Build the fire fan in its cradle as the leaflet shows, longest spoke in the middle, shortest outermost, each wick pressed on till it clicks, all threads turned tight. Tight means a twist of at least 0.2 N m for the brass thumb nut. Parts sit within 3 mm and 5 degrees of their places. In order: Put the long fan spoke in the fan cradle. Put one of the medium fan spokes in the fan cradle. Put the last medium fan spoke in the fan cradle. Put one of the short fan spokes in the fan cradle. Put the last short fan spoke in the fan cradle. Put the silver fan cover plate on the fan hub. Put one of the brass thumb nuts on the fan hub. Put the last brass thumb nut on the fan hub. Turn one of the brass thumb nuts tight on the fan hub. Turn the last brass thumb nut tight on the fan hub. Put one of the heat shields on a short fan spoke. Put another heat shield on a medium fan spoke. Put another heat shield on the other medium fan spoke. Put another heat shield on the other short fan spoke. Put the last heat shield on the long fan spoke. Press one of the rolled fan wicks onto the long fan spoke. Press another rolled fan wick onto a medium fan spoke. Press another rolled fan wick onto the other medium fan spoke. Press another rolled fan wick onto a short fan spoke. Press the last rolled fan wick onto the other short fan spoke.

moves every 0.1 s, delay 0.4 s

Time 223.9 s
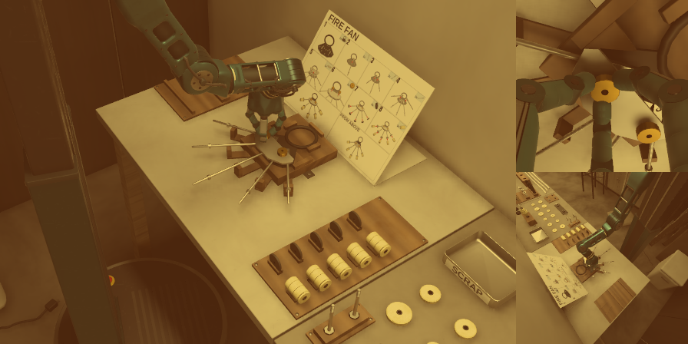C546 R504815597499600500580500440018t500484651i517510652m485509651e462735560

R499500498499501500500t500522487i468481475m532484478
Rm531484478
Ri469482476m531484478
R499500498500503500500t500521488m531484479
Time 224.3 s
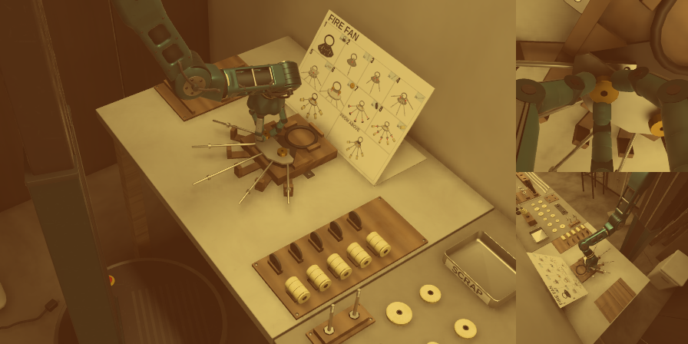C546 R504815598500600500564500423018t500485651i516509652m483510652e459736558

R499500498500515500500m531484479
R499500498500526500500m532484479
R498500498500521500500m532484478
Ri470483477m532484478
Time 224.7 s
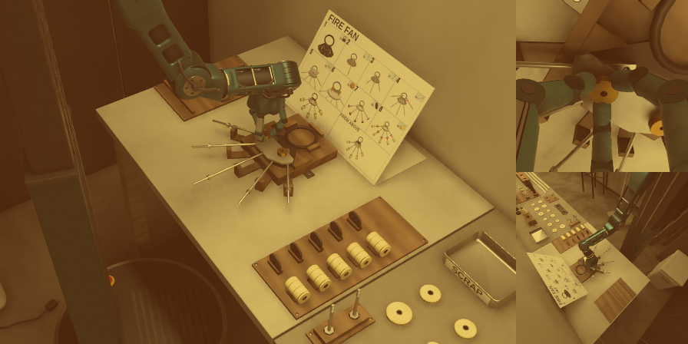C546 R504815598500600499563500423018t500485651i515509652m483510652e459737558

Ri470484477m532484478
R497501498500502501500i470484477m532484478
Ri470484478m533484478
Ri470484478m533484478
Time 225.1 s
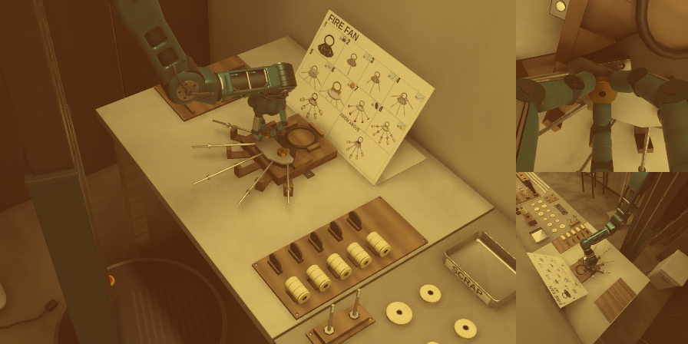C546 R505815598500600500543500410019t500484651i515508651m482510652e455738556

Rt500516492i477488485m526487485
R497500497t500506498i491496496m510495496
R497499497t500499500i501500500m500500501
R497499498t500499500m499501500
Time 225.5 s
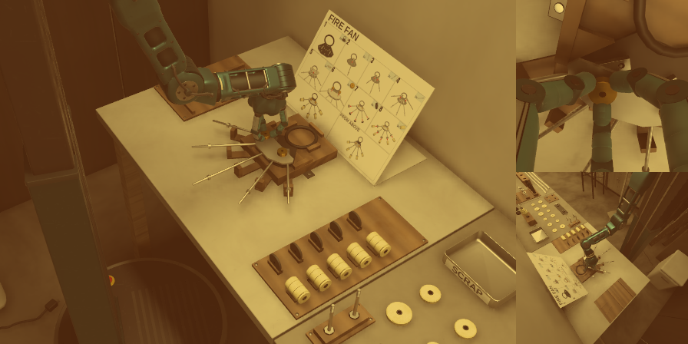C546 R505815598500600500542500409019t500484651i515508651m482510652e455738556

R497497498t500499499i501500499m498501500
R500487496499499499500t500499499i500500499m498501499
R504478491499496497500t500497499i501501499m497502500
R515479479498489493500t500497500i502501500m498501500
R524488464497482490500t500496501i503502500
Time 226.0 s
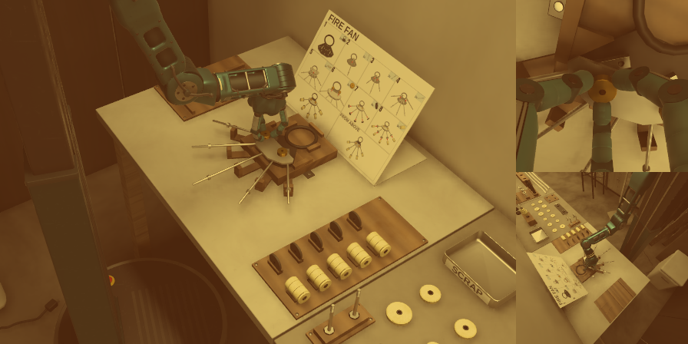C546 R504815598499600500541500409024t500482652i518510653m481511653e454738555

R532494455495477487500t500497501
R535497452493475486500t500497501i502501501
R536498450490474486500
R536500448489473486500
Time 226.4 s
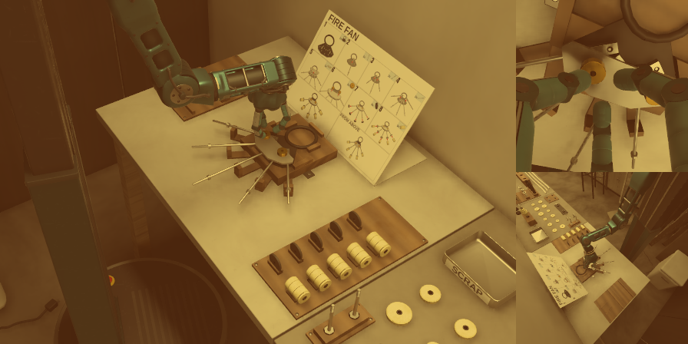C546 R510807589509600498554494416029t500478651i519511652m479512653e453739553

R534500445488470487500t500499500
R529499441487467490500
R521499437485464494500
R513500434485462499500
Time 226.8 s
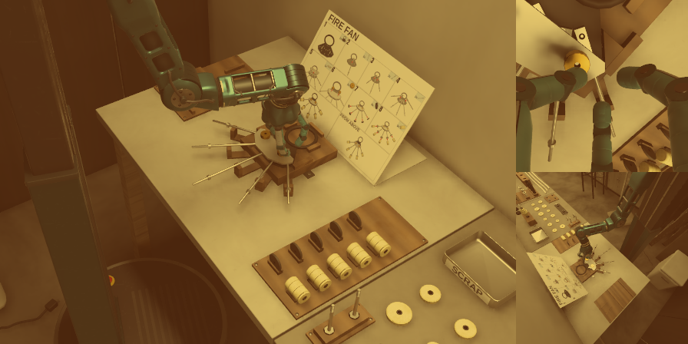C546 R523806571527596494574475438033t500476652i521512653m479512653e456738549

R502501433486461505500
R492501434487462509500
R482500438489466513500
R474499442490470516500
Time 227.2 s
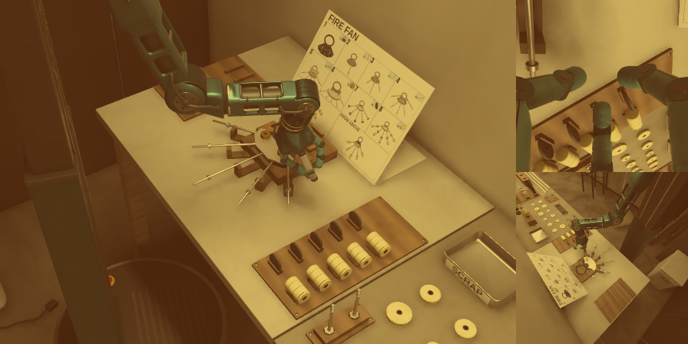C546 R534806543542591495590458491033t500475652i522512653m479512653e460737544

R471499447492473517500
R472500450494474517500
R475502453496475516500
R478504457497478514500
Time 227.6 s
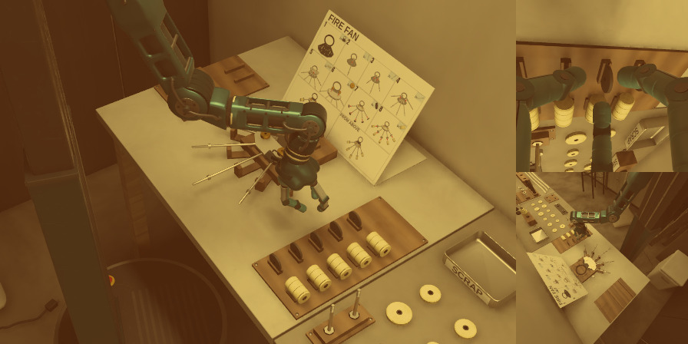C546 R527806517527596500588475541033t500475652i522512653m479512653e463736538

R484510469498484510500
R491514482499490506500
R496511493
R499505498499499501500
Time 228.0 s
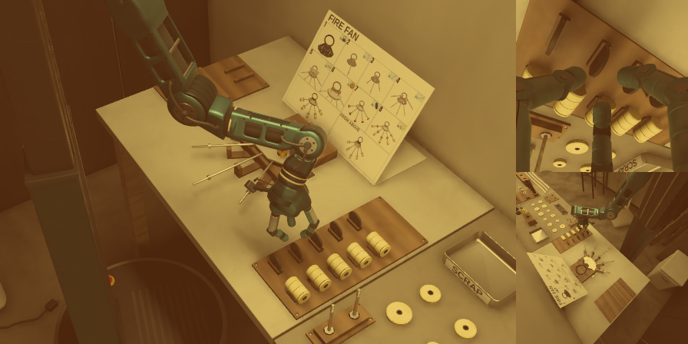C546 R517806500508600501574494567033t500475652i522512653m479512653e464734532

hold
hold
hold
hold
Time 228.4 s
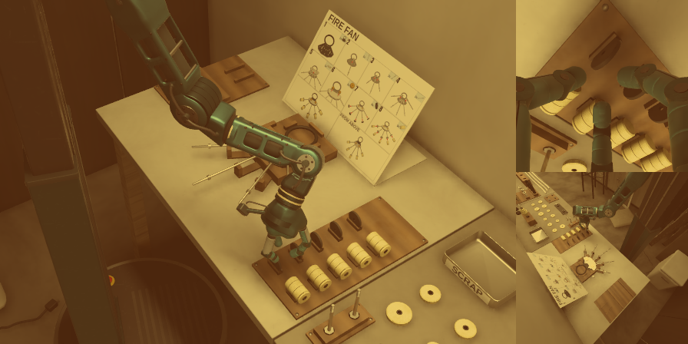C546 R513811493500600500565500576033t500475652i522512653m479512653e466733530

Rt500502500i505503500m509495500
hold
hold
hold
hold
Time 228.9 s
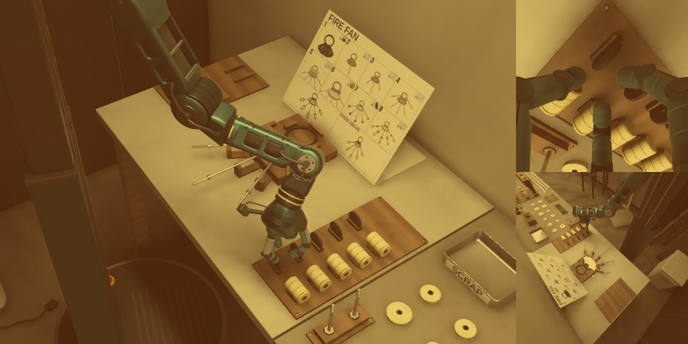C546 R513811493500600500565500576033t500475652i522513653m480512653e466733530

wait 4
R498508500
R497517501500499500500
R498521501
R500519500
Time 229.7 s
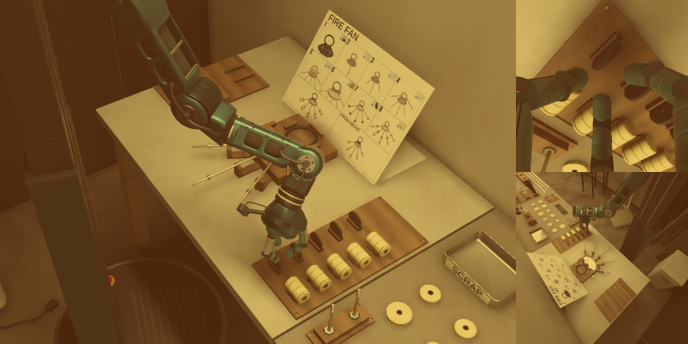C546 R513811493500600500565500576029t500477652i526515653m487507653e466733530

R499517499
R498514498
R498508499
hold
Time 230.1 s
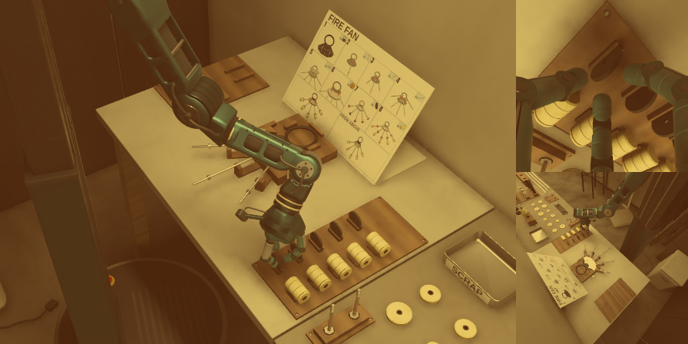C546 R512817494500600500565500576029t500477652i526515653m487507653e469732529

R500500500
hold
hold
R500500500t500504502i497498500m504498500
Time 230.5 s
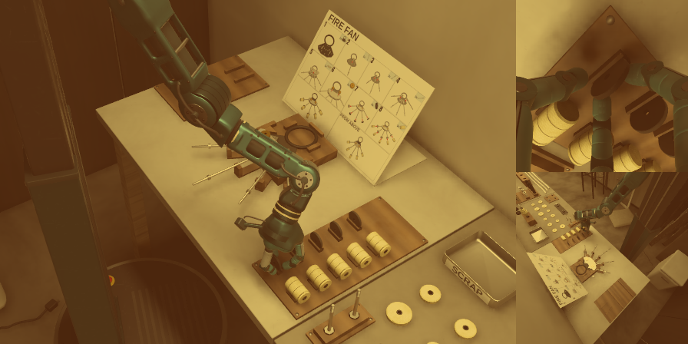C546 R512822493500600500565500576029t500477652i526515653m487507653e471731528

hold
Rt500504501m504497499
Rt500506500m505497499
Rt500507499m504498499
Rt500507499
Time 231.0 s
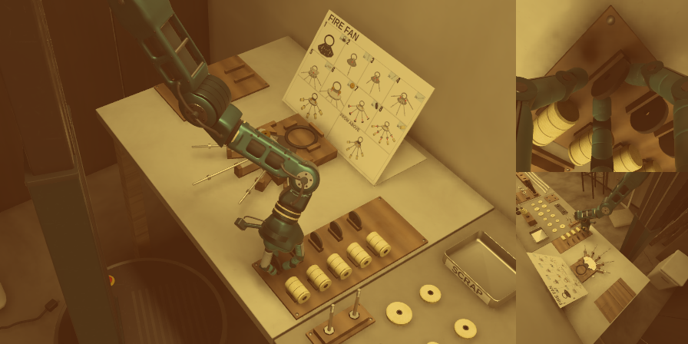C546 R512822493500600500565500576024t500479654i525514653m489506653e471731528

Rt500505499
Rt500508498m502499498
Rt500510497m504498497
Rt500511496
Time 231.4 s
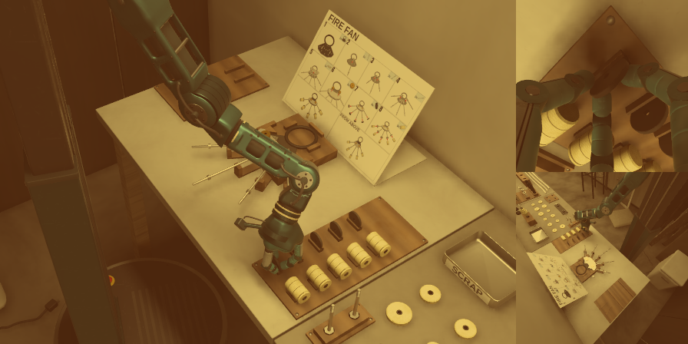C546 R512822493500600500565500576016t500485654i524514653m493504652e471731528

Rt500511494i500500499m506496496
Rt500511493m507496496
R500498500t500510494
R500487500
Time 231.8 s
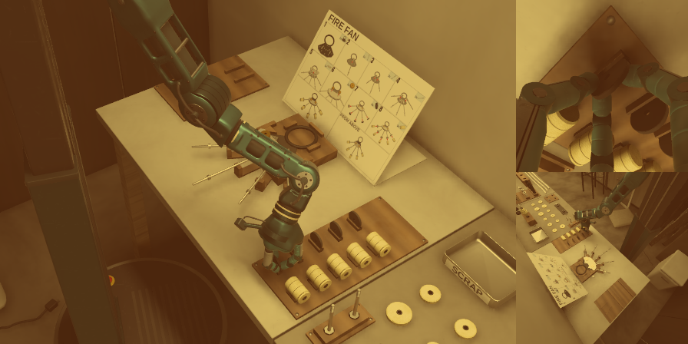C546 R512822493500600500565500576015t500489654i524514653m493504652e471731528

R500474501
R498463506501498500500
R496460514501494499500
R491467530502486499500
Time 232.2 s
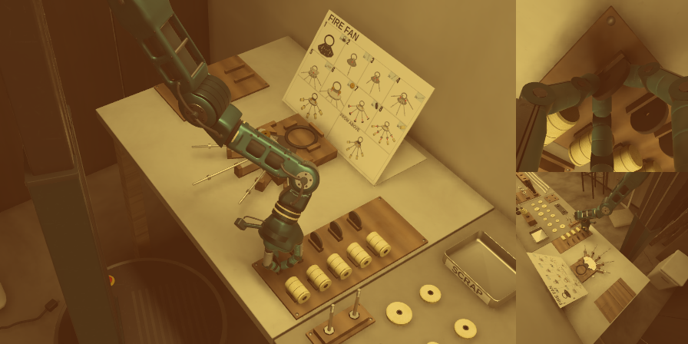C546 R512821493500600500565500576015t500489653i524514652m493504652e469732529

R486477545503479498500
R483486555504474497500
R482492560505471496500
R481496563505470495500
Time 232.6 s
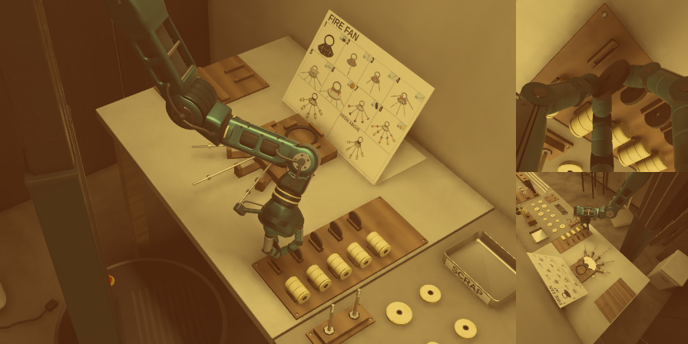C546 R510805499501600501558498582014t500489653i524514652m493504652e458737535

R480499565504469495500
R478500565504469494500
R477501565505469493500
R477501565505469492500
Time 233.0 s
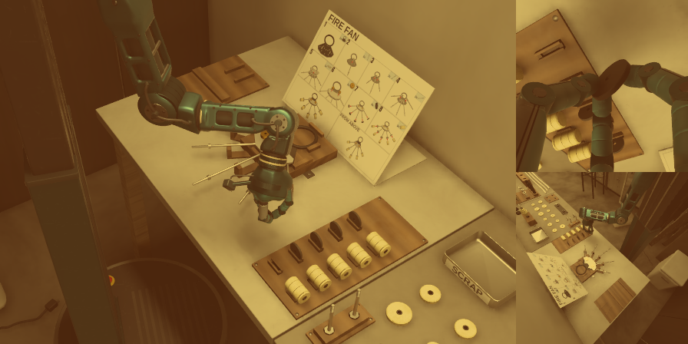C546 R504801523505600507522492597014t500489653i524514652m493504652e439742543

R476500565504469492500
R475500564504470491500
R475501564505470491500
R474501564505469491500
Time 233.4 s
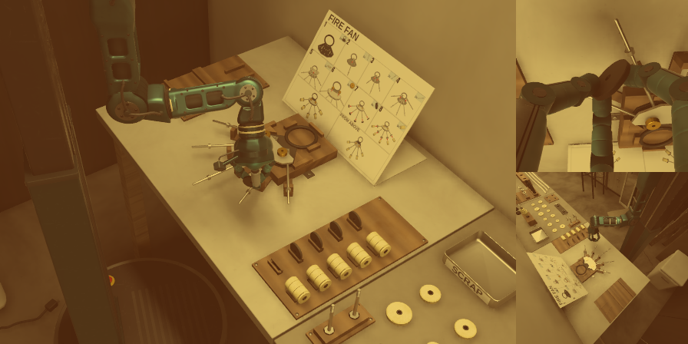C546 R495801550509598515478487597014t500489653i524514652m493504652e421742542

R473501564504469490500
R472501562504470489500
R472502560504471490500
R473503558503472490500
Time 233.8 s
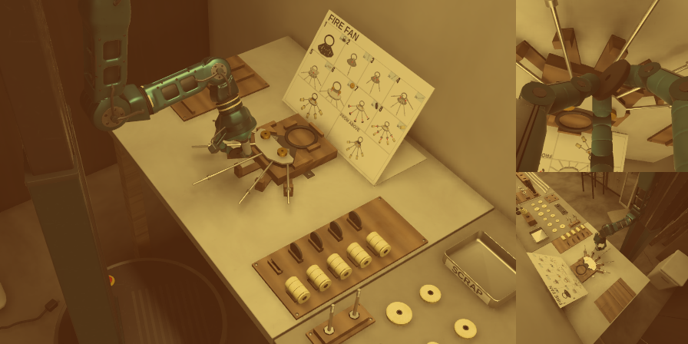C546 R486801573513596523443489582014t500489653i524514652m493504652e417740533

R474505555503474490500
R476510550503476490500
R479516544502479491500
R485524531501485493500
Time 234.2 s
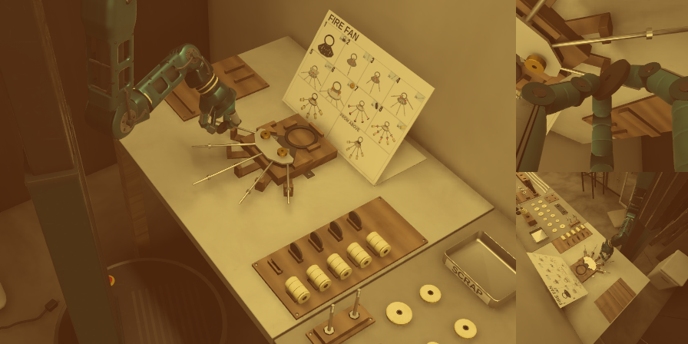C546 R475801598516593532414497551014t500489653i524514652m493504652e424741529

R491531517501491496500
R496531506
R499526502
R500515500
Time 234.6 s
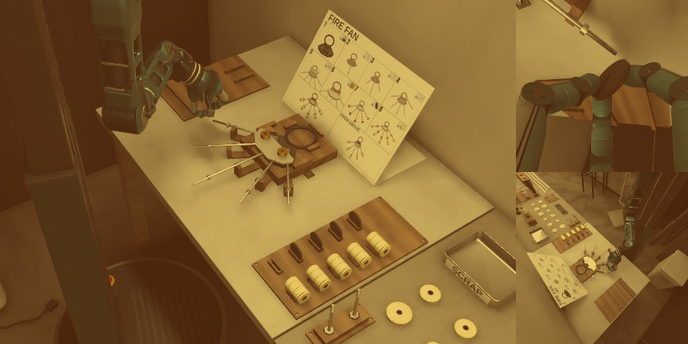C546 R466806617517590539403509522014t500489653i524514652m493504652e429742535

hold
hold
hold
R502502499499500498500
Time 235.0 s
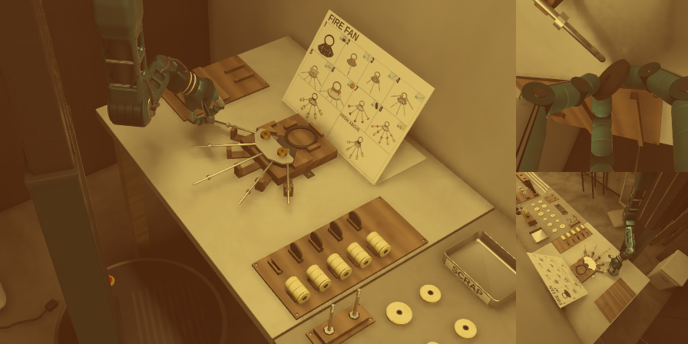C546 R465818620518590541402511517014t500489653i524514652m493504652e430742539

R504503498498501496500
R505502498498501496500
R504500498
R504500498
R505500498
